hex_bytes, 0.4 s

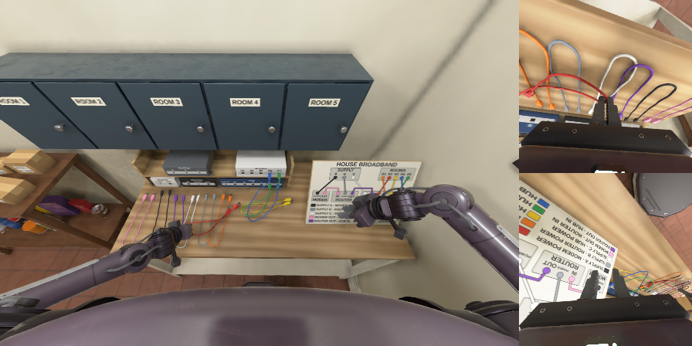R 308 584 274, -32 89 32, -72 -1 -70, 25. L -320 719 270, -11 82 56, -98 0 -19, 4. Base. Head 0 52. Camera 769, 0 79 61, 100 0 0

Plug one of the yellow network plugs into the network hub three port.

7FC8067FF800800800C5E8CE8F27A07E47F47D0FFA800800800800800
